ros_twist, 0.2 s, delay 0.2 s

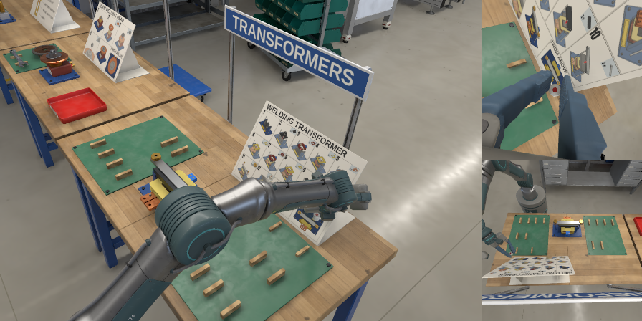R 778 49 120, 37 38 -85, 81 -59 8, 18. Base. Camera 114 -413 929, 48 61 -63, 81 -59 4

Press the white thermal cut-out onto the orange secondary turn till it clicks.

twist: {linear: {x: -0.170, y: 0.186, z: 0.050}, angular: {x: -0.02, y: 0.02, z: 1.06}}
gripper: {position: 0.000}
cmd_vel: {linear: {x: 0.000, y: 0.000}, angular: {z: 0.00}}
